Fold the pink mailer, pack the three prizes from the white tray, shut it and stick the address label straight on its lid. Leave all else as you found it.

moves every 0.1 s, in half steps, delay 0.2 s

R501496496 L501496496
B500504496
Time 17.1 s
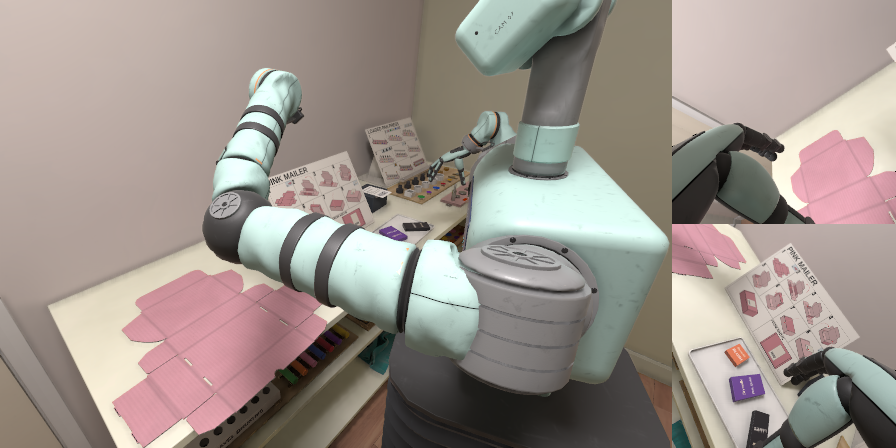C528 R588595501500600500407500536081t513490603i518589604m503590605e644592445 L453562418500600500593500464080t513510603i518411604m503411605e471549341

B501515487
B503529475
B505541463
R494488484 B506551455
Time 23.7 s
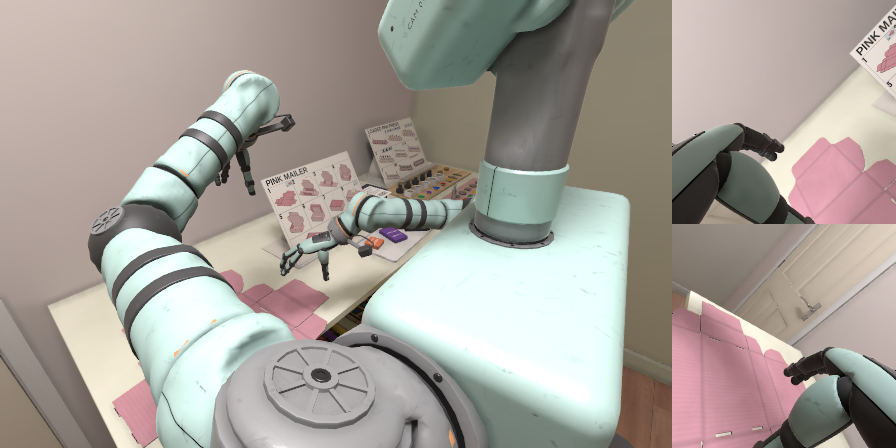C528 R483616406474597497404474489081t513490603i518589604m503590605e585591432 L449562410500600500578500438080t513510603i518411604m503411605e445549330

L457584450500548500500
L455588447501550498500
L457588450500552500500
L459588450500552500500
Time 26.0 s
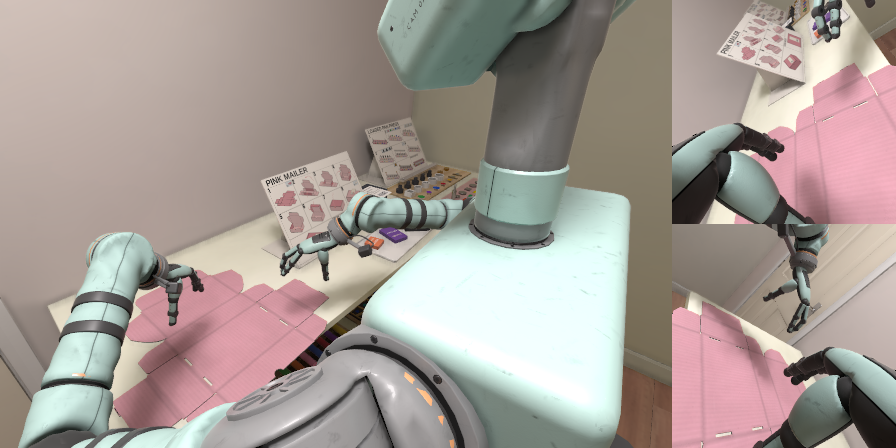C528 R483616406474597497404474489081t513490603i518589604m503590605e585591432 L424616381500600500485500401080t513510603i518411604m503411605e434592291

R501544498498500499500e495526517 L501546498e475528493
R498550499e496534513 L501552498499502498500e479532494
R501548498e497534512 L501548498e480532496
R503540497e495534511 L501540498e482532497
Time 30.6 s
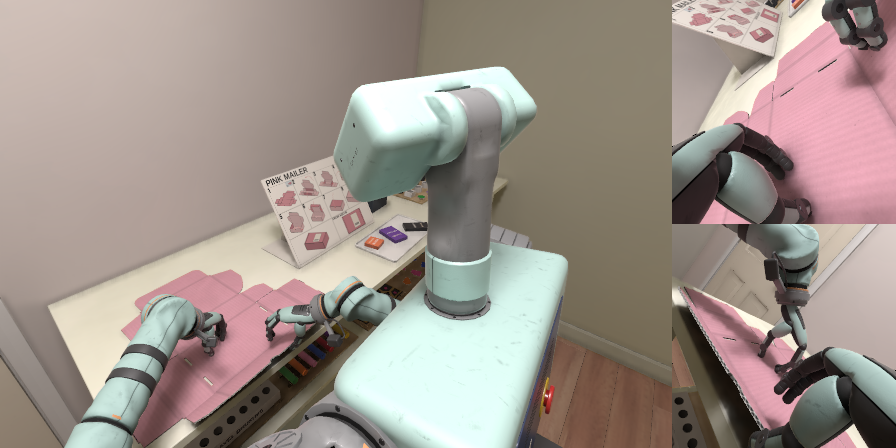C528 R468645386463593498410465525039t514509605i518561605m504561605e569650398 L430654389500600500485500401030t512482604i517439605m503439605e427615294

R451490544489526488500t499514499e432476532 L501516498t502501500
R450500543495512494500t499513498e456476535 Li501501500
R454514541t500512498e476482531
R464520531e491488524 Lt501501500
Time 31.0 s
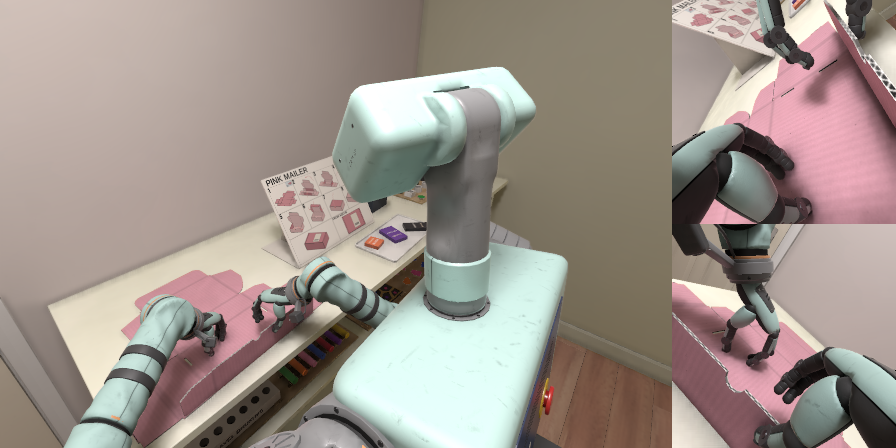C528 R460641394473596495415479548033t512515605i518561605m504561605e550649397 L430654389500600500485500401030t512482605i518439606m503439605e427615294

R494502505e500498506
R530480478t500508499e512508487
R552478459503496505500e531516480
R559488451505494506500t500503500e541518481
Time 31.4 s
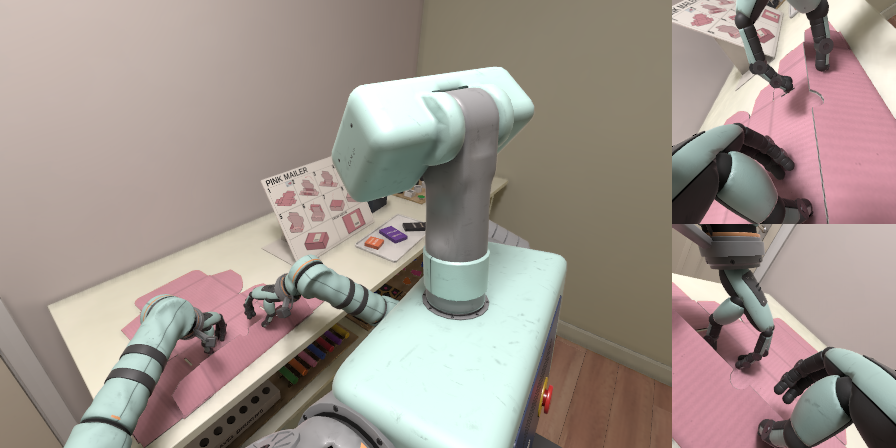C528 R455643398474596495416480550026t512522604i518561605m504561605e546646401 L430654389500600500485500401031t513483604i518439605m503439605e427615294

R551496455498512499500t501500500e523516473
R538496463489532495500t500497500e497512462
R527480473488528497500t500494501e479506465
R521466479492516498500t500494501e474502476 Lt501500501
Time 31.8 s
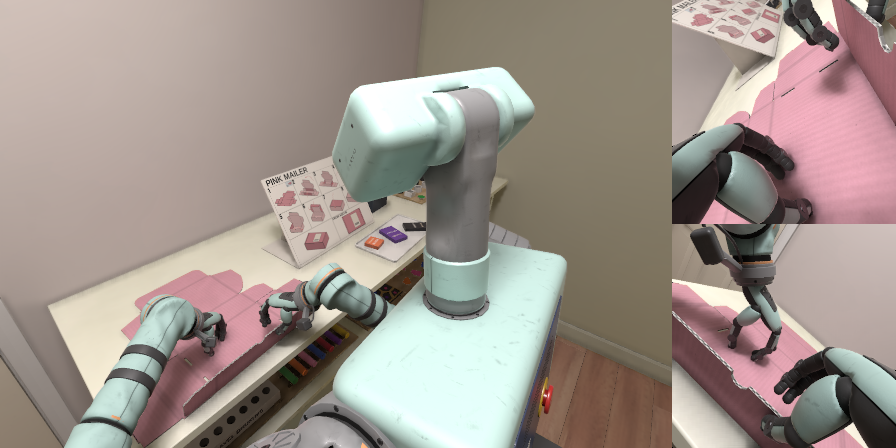C528 R466641389473596496419479555023t513525604i518561605m504561605e552650395 L430654389500600500485500401031t513483604i518439605m503439605e427615294

R512474489e481498486
Rt500497500e493498496
Lt501501501
Li499500500
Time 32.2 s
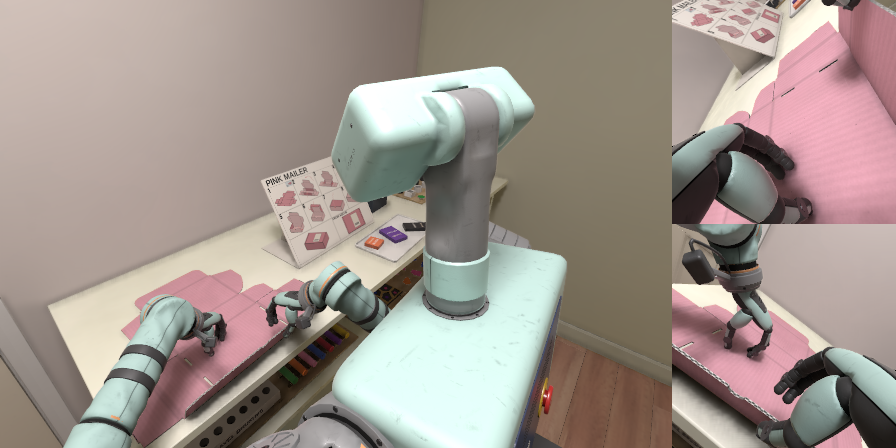C528 R469636385473596495425483564029t512519605i518561605m504561605e548650390 L430654389500600500485500401030t513482605i518439605m503439605e427615294

hold
L501516496
R498508501t500505500i500496500m500495500e506498516 L499496496500498500500
R494524507e514494538 L498462493502498501500t502502500
R491534510t500505500i500496500m500495500e521492542 L488444469506496500500i501501500
R491536510t500504500i500496500m500495500e523490536 L477460422513494498500t499500499
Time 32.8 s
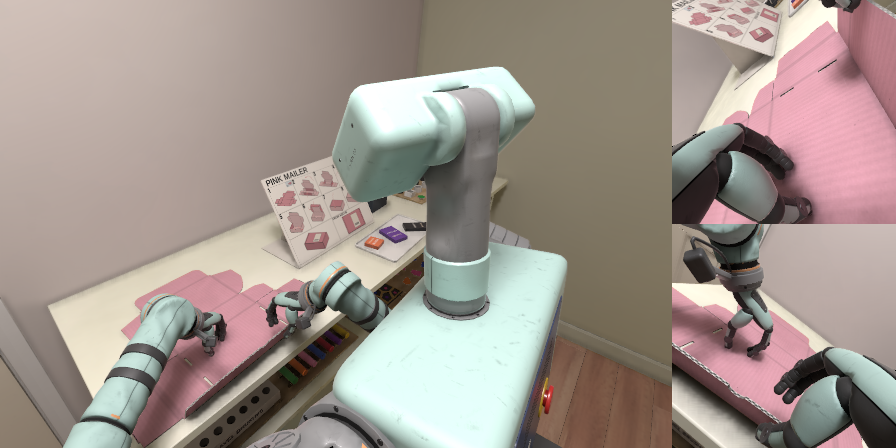C528 R469636385474596494425483564031t512518604i518561605m504561605e549650391 L430654389500600499485499401030t512481605i517438605m503439605e427614294

R491536508t500504500i500496500m500495500e520490531 L469484386518494497500
R490538505t500504500i500496500m500495500 L466498375518494497500
R492530506t500504500i500496500m500495500 L464504377518494497500
R496518507t500504500i500496500m500495500 L463504380517496499500
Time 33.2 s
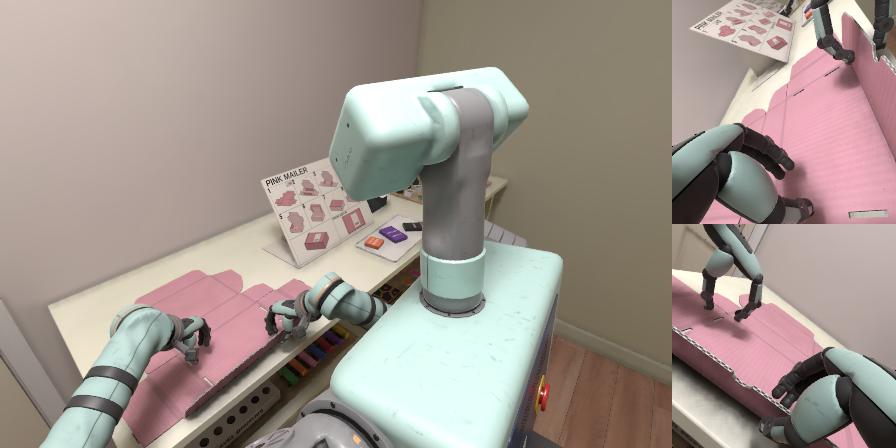C528 R466646388474596495425483564017t512524604i518555605m504553605e553649398 L425646374501600508489508401031t513483604i518439606m503439605e424613275

R498510506t500504500i500496500m500495500 L473504381517496499500
R499506502t500504500i500496500m499500500 L491506383518494497500
R497504503t500504500i500496500m500502500 L528508393518496497500
R491500508t500499500i500495500m500502500 L569512414517498499500e574492405
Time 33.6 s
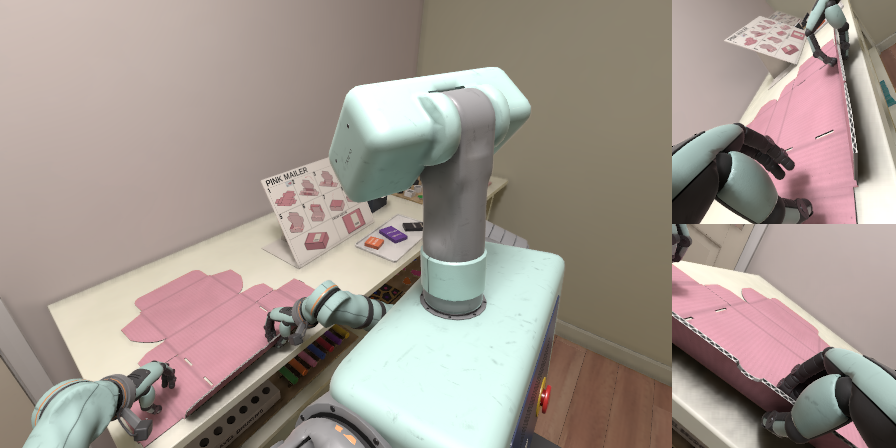C528 R465651389474596494425483564007t513529604i518550605m504547605e555648401 L418647348501598522493522403031t513483604i518439606m503439605e431610246

R488498513i500495500 L585512459513500500500e557508442
R487498515t500501500m500499500 L574508512e523528492
R490506512t502516495i499492496m500495498 L547504533502500499500e501532517
R494512507t504530486i499484491m501490495 L519500520e498516512
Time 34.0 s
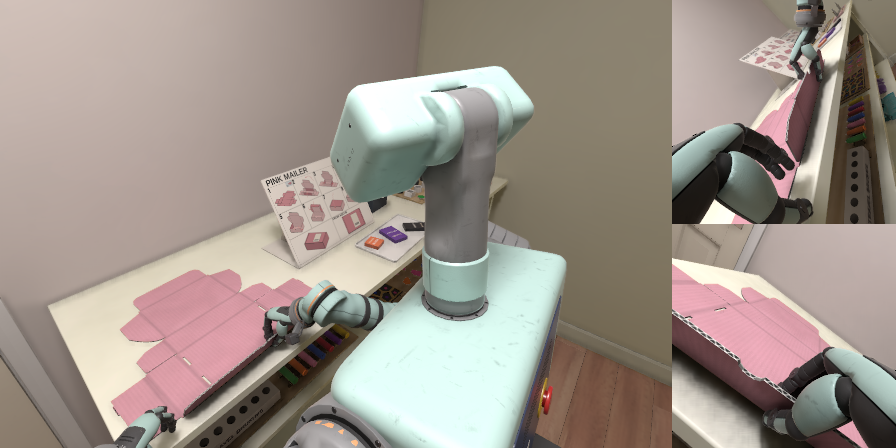C528 R463651390474596495425483564005t513530605i518545606m503549605e554647402 L429649331501594534495534406031t513483604i518439606m503439605e445608226

R499514502t505537477i498479486m501488493 L507498504
Rt505535478m500491495
Ri499479487m500490495
R502510501
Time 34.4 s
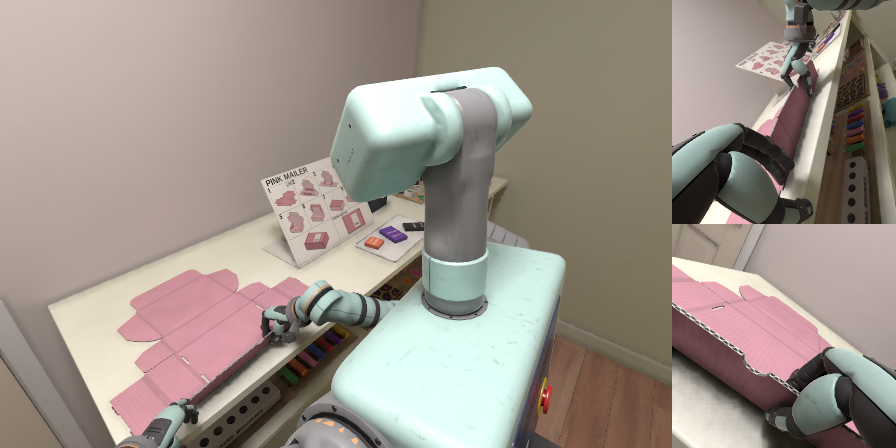C528 R461652392473596495425483564000t513534604i517543604m504545604e554647403 L435649336502594535495535406031t513483604i518439606m503439605e445612228

hold
hold
hold
L501498502
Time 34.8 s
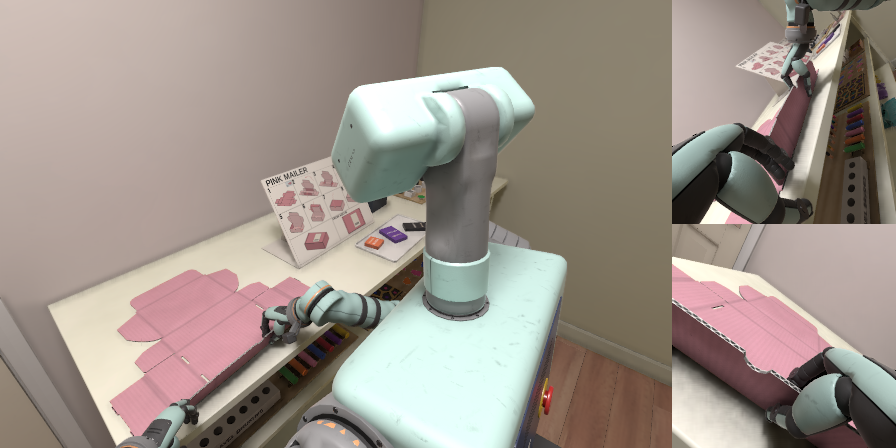C528 R461653392473596495426482564000t513534603i518543604m505546604e554647404 L435650336502594535495535406031t513483604i518439606m503439605e445612228

hold
L501498502
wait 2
R502514501 L518514518
R500518500 L526524533498498499500
R502520501 L499506533
L464484531
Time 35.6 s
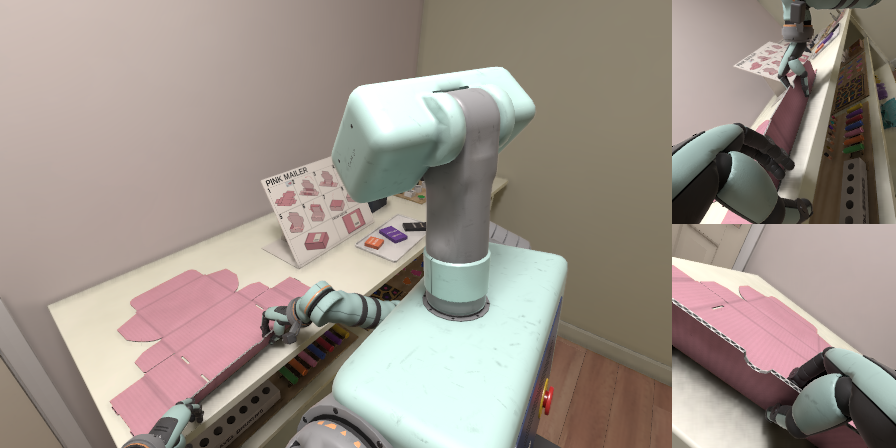C528 R461653392473596495426482564000t513535603i518543604m505546604e554647404 L437652338502594535495535406031t513483604i518439606m503439605e446614229

R500518500 L453474538
L459472546
L471474556499506502500
L484478562499516502500m500500501e466508565
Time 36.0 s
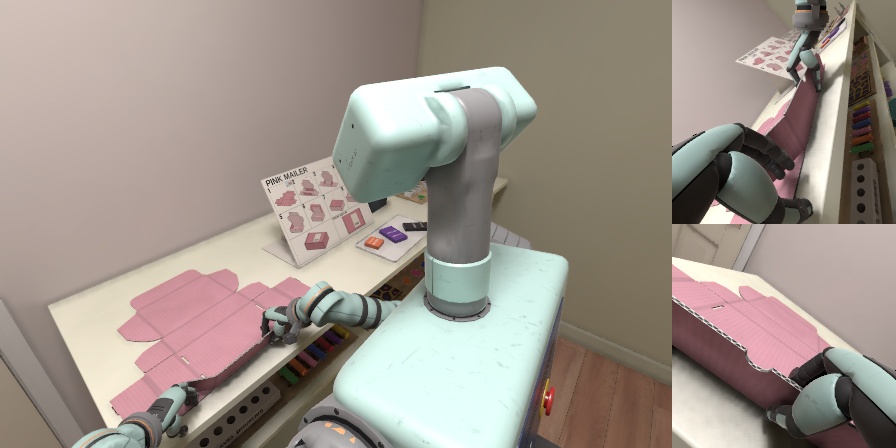C528 R461653392473596495426482564000t513535603i518543604m505546604e554647404 L431649346502594534496534406031t513483604i518439606m504439605e441617237

L500482565500526500500
L514488565500534500500
L531496557500538500500
L545504547500538500500m500500499
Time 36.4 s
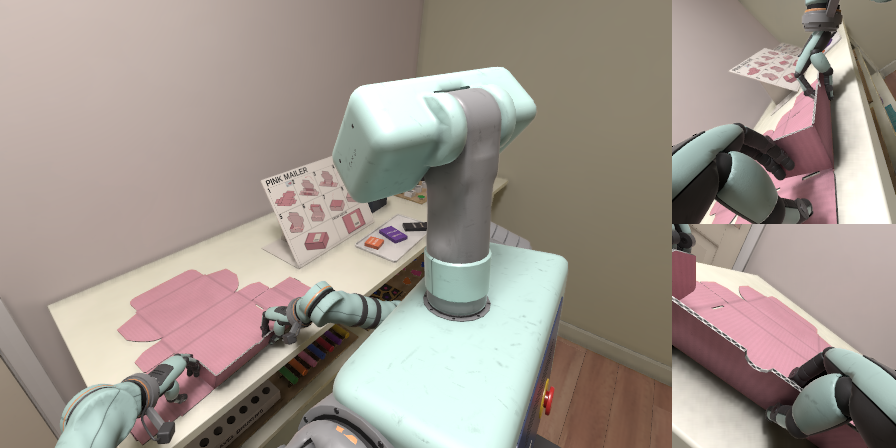C528 R461653392473596495426482564000t513535603i518543604m505546604e554647404 L428646359507594533482534408030t513483604i518440605m504439606e433618250

L551510532500538500500i499499500
L544510515500530500500i499498500
L501498496500500500500
L454486478500466500500
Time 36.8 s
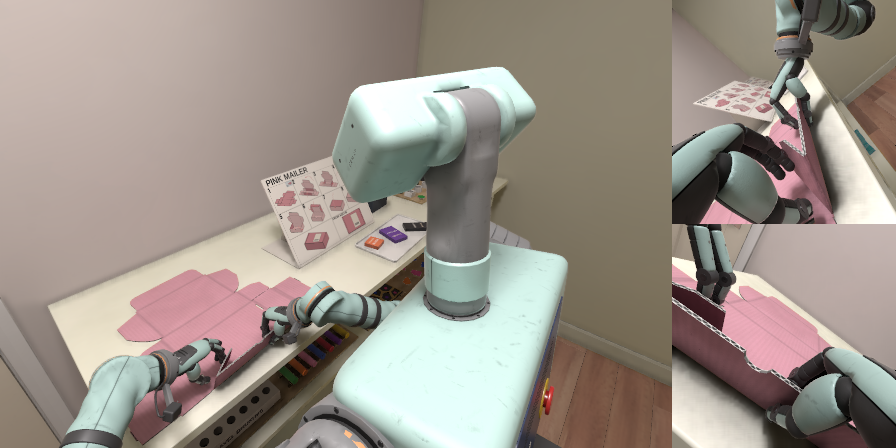C528 R461653392473596495426482564000t513535603i518543604m505546604e554647404 L438647367516594530456534417030t513483604i517440605m504439605e430620264

L441488447500448500500
L444496427502446499500i501499500
L435498460507466498500i501500500
L417496511513486498500
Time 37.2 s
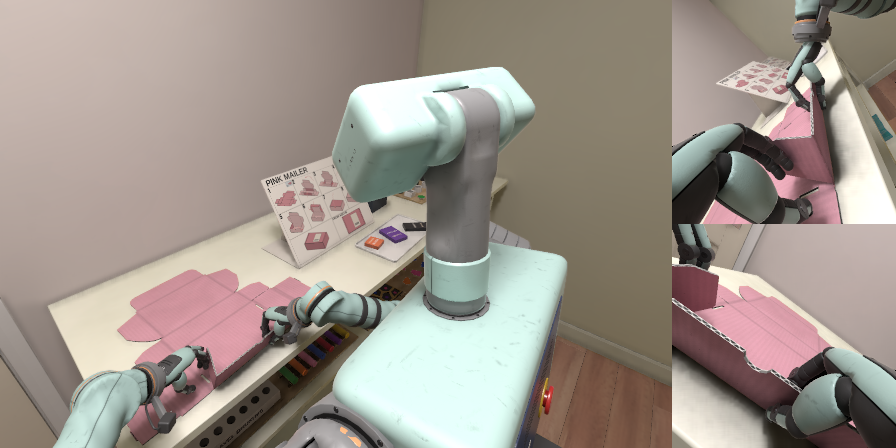C528 R461653392472596495426482564000t513535603i518543604m505546604e554647404 L429646359508594533479534408031t513483604i517438605m504439605e431617256

L403492546515498498500i500501500e492524556
L398490562517504499500
L400494568519506499500
L402500569519506499500
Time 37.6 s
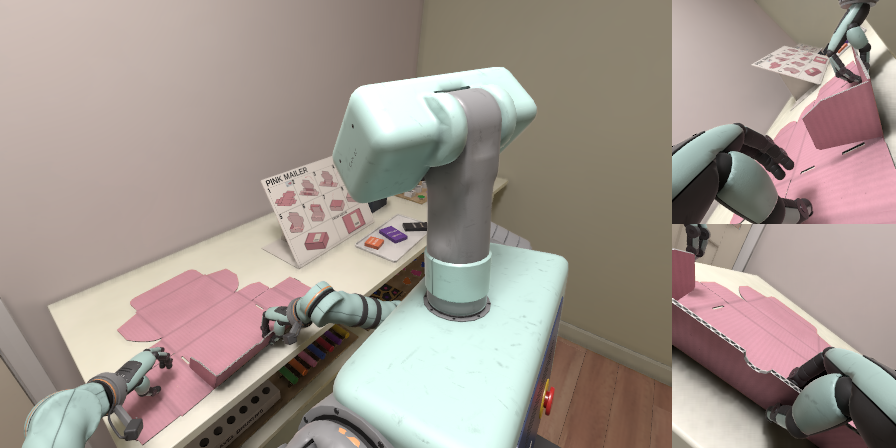C528 R461653392472596495426482564000t513535603i518543604m505546604e554647404 L410645362506590543489543411031t513483604i518439605m504439605e432619255

L419506561517502499500
L439512551515500500500
L468508530508500500500
hold
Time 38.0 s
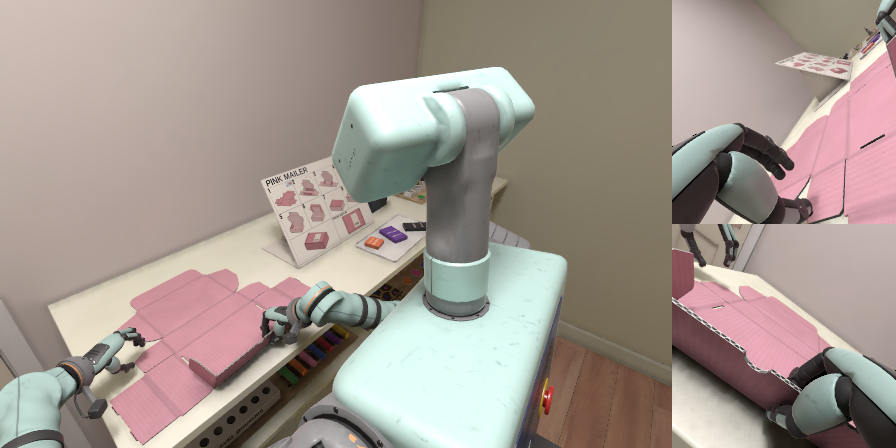C528 R461653392473596495426482564000t513535603i518543604m505546604e554647404 L391646376510583554487555418031t513483604i518439605m504439605e430622277

L501498502
hold
hold
hold
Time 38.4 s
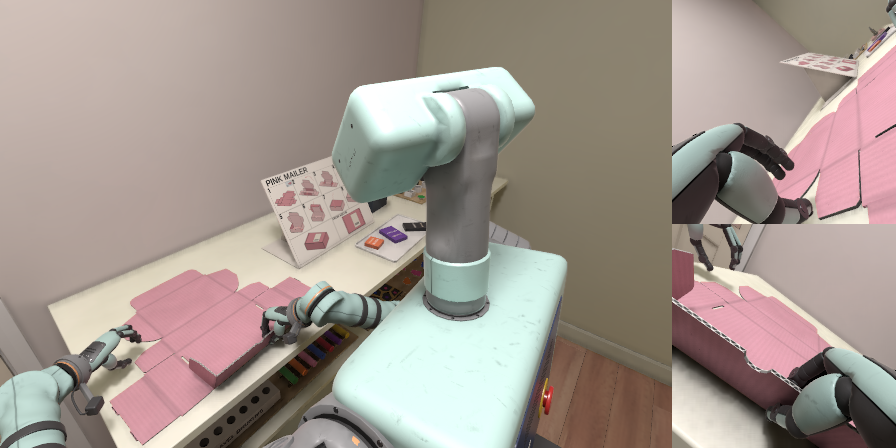C528 R461653392472596495426482564000t513535603i518543604m505546604e554647404 L388646378509582556487557419031t513483604i518439605m504439605e430621284

hold
L499498504
hold
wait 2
R500486500
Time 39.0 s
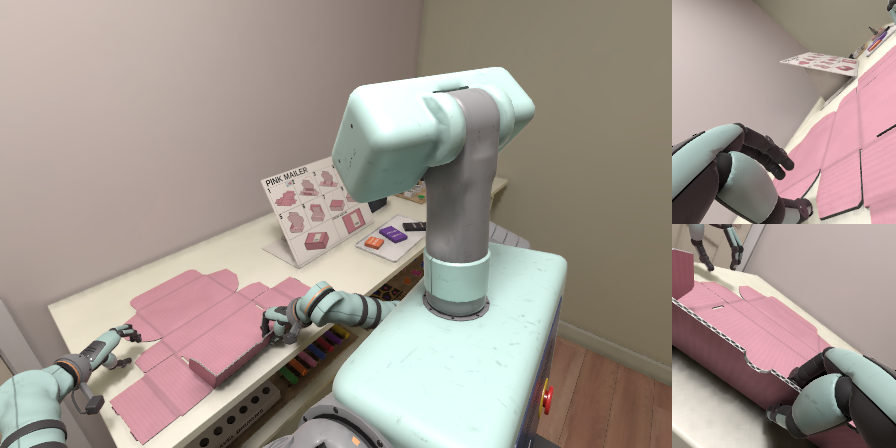C528 R461653392472596495426482564000t513535603i518543604m505546604e554647404 L388646379509582557487557419031t513483604i518439605m504439605e429621285

R500456500e475496494 L500502500
R502432501e463494491 L500516500
R505430497e461496484 L502528499
R505456497 L508520507
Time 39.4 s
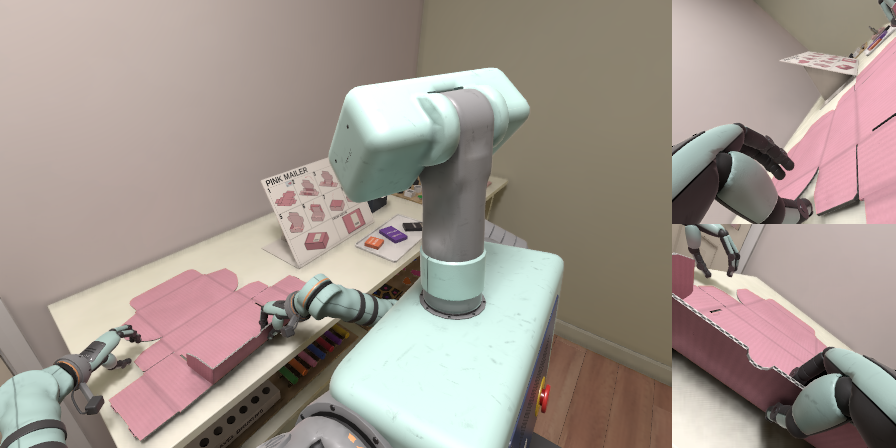C528 R461647392474596494425483564000t513535603i518543604m505545604e551647403 L387648379509582556487557419031t513483604i518439605m504439605e429622285

R503484497 L514504517
R502496499 L518498522
R502506501 L520494523
R502540501 L523474519493500502500
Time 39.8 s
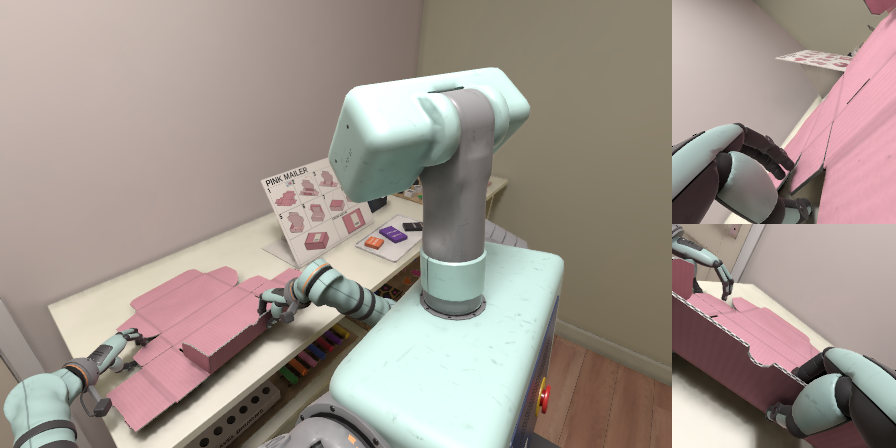C528 R461639392474596494425483564000t513535603i518544604m505545604e546646400 L389651381510582556487557419030t513482604i518439605m504439605e431623287

R502574501 L526454518487500502500
R504572501e539498524 L531450522482500503500
R504550499 L537454530480500504500
R502524501 L541466539478500504500t501499500
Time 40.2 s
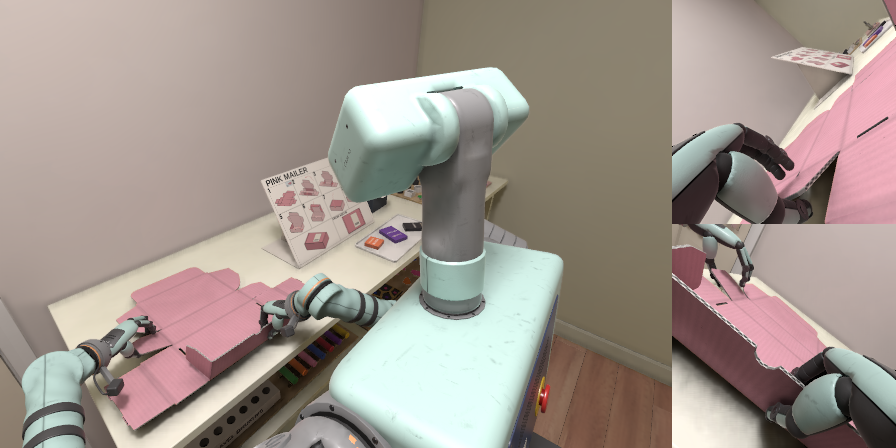C528 R461650392474596495425483564000t513535603i518544604m505545604e551647402 L394645386508586551486551415031t512483604i518439605m504439605e429621287

R502518501 L543480546479500502500
L539496551479500502500
L539508551478500504500t502498500
L534522548480500504500
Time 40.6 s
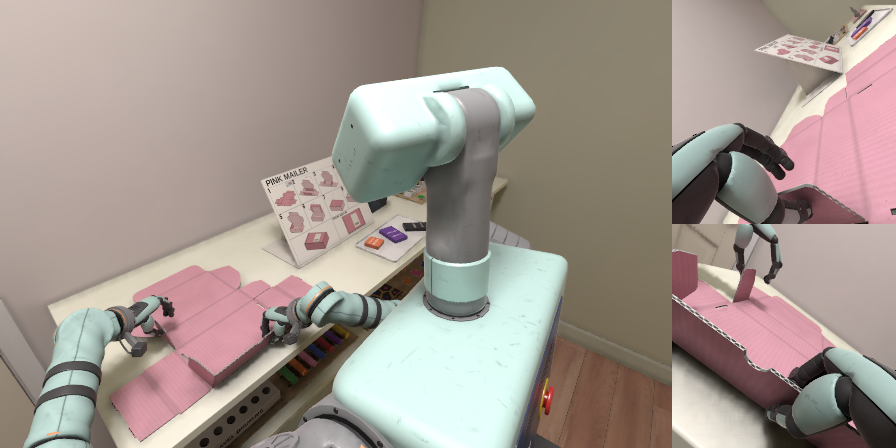C528 R461653392472596495426482564000t513535603i518544604m505546604e554646404 L402640394506593536485537408032t512484604i518439605m504439605e425613291

L531532543482500503500
L525538535487500502500
L516534524t501498500
L498500499502500501500
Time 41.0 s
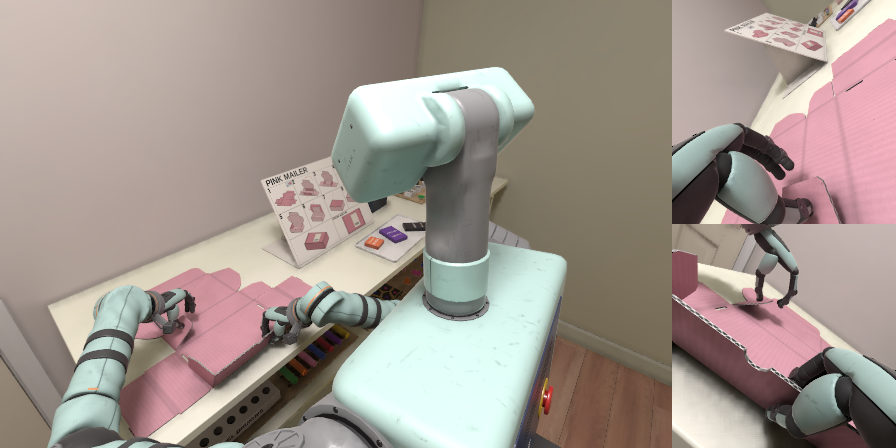C528 R461653392472596495426482564000t513535603i518544604m505546604e554646404 L409646403504597522484523404031t513483604i518439605m504439605e426610302

R500518500 L481460473509500498500
L462448445520500496500
L453456427529500494500t499500500e486514414
L467466413526500495500t499501500
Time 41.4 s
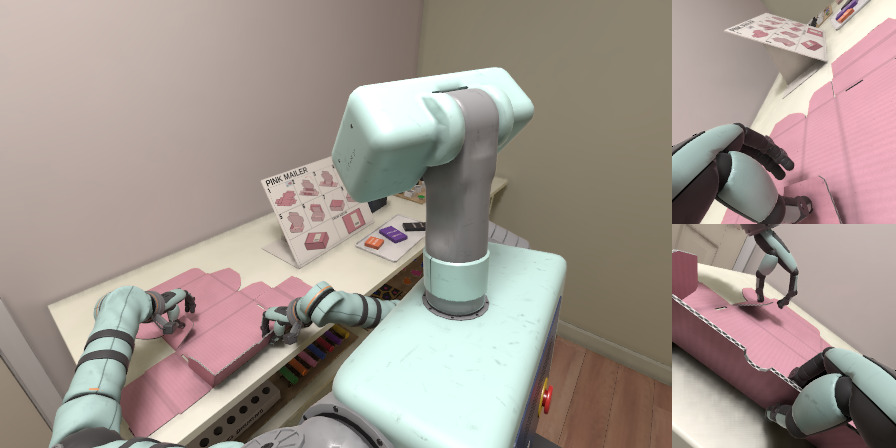C528 R461653392472596495426482564000t513535603i518544604m505546604e554646404 L408644401504597526485526405029t514481604i518439605m504439605e426610302

L490470401518500497500
L509482392511500497500
L519494389507502498500
L519504387509502498500t500501500
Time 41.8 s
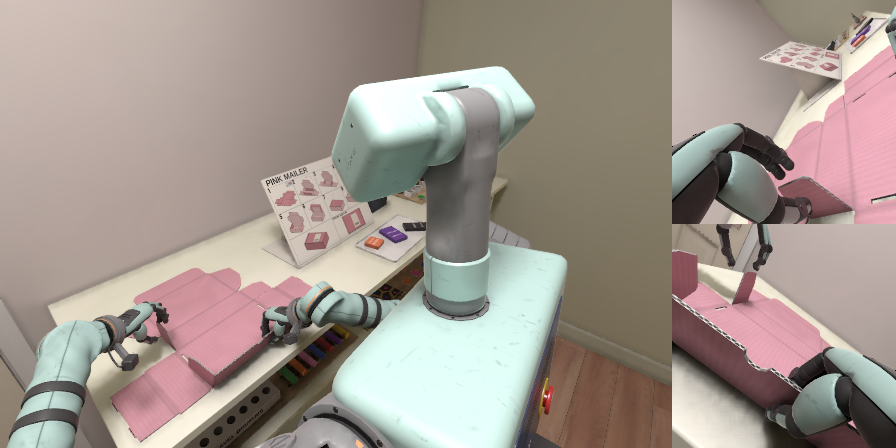C528 R461653392472596495426482564000t513535603i518544604m505546604e554646404 L403636381506591542486542410030t513482604i518439605m504439605e424613281

L517512388511500497500
L512524389514500496500
L509534394516502496500
L506532410514502496500
